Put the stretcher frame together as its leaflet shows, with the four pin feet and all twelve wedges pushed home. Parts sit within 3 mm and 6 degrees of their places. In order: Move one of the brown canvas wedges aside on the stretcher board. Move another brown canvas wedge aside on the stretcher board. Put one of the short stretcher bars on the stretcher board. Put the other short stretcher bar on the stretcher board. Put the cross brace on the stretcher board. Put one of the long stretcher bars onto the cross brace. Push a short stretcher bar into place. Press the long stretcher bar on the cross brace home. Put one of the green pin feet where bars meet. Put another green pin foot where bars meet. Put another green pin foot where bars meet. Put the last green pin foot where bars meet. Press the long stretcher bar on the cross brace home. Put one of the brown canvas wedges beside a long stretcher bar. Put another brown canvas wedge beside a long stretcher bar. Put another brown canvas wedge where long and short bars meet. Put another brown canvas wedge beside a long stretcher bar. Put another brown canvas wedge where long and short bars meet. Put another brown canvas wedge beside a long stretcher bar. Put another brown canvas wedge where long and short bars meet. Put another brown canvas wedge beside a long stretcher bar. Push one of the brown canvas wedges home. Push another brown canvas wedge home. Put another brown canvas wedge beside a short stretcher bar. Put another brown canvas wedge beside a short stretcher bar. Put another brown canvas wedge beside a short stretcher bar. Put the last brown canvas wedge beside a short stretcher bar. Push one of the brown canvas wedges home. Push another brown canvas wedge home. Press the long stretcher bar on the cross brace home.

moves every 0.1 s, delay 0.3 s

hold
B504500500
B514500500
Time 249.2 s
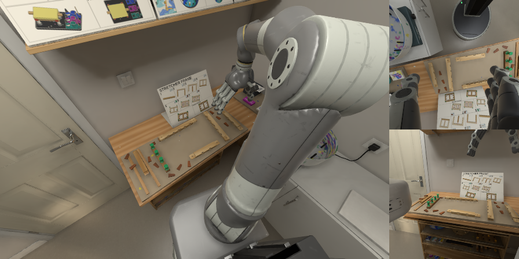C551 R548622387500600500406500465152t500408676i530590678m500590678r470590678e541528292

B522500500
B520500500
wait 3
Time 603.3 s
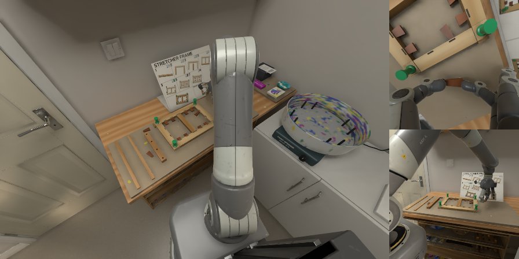C551 R533661424500600502497498600031t500471657i530610669m500525660r470608669e524548335

R504507503501504500500
R502503501
hold
hold
hold
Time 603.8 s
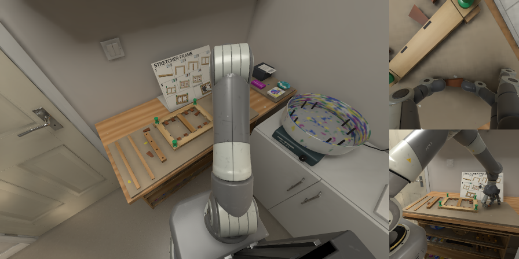C551 R538668427500600502512498599031t500471657i530610669m500525660r470608669e524553339

R500502500
R500503500
R500504500
R500504500
hold
R500502500499501500500
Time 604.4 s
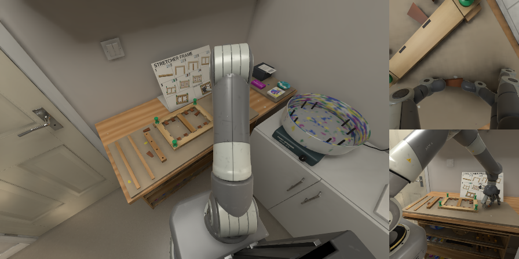C551 R538669427500600502512498599031t500471657i530610669m500525660r470608669e524553339

hold
hold
R500500500500500500500
hold
hold
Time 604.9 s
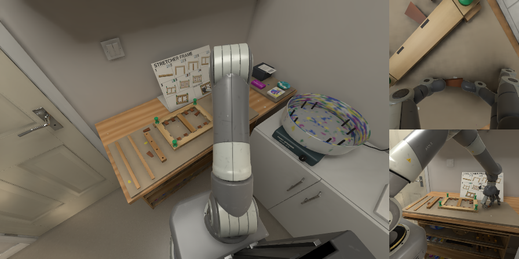C551 R538669427500600503513497599031t500471657i530611668m500525660r470609669e524553339

hold
Ri500505496m500497500
R500501500t500501500i500502499m500499500
R501502499498500501500t500499500i500501500m500501500
Rt500498500m500502499
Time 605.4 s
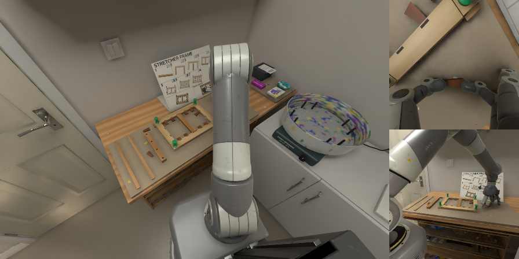C551 R538669427501600504513496599031t500471657i530610668m500525660r470609669e524553339

Rt500496500i500498501m500504500
Rt500495500i500499501m500505500r500499501
Rt500494500i500506496m500507500r500506496
Rm500506500r500510492
Ri500514488r500512490
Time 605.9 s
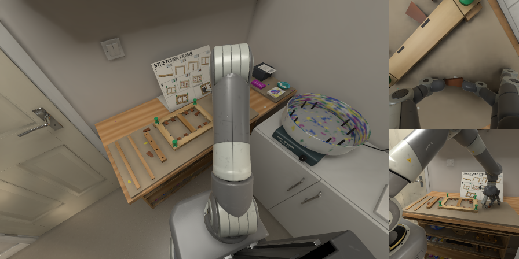C551 R538669427500600503512497599036t500468657i530610669m500528660r470610668e524553339

Ri500511491r500510492
hold
R500498500500502499500i500506495
R500495501500505499500
R499491501500513498500
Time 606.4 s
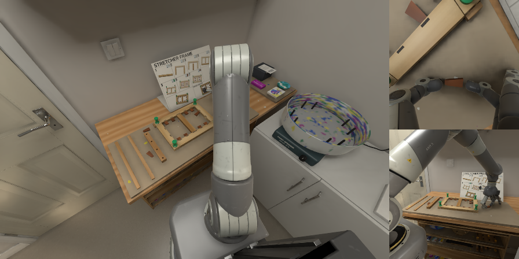C551 R538670427500600502513498599047t500464657i530619662m500534660r470622659e524553340

R500488501500523496500t500502500m500498500
R499489501499532494500t500510500m500489500
R499493501498538493500t500511500m500489500
R500498503497541493500t500506500m500495500
R500499503496542493500t500503500m500496500
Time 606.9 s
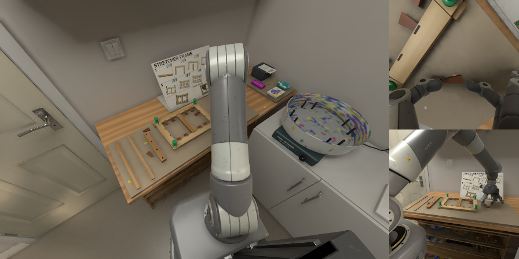C551 R538666427504600502533497594047t500464657i530624658m500534660r470625657e521553339

R500499503494542494500t500502500
R500500503494541495500
R501501503494539496500t500499500i500501499m500498500
R502501502493535497500t500501499i500498502m500496498r500495504
R502500501495526498500t500499500i500501499m500499500r500500499
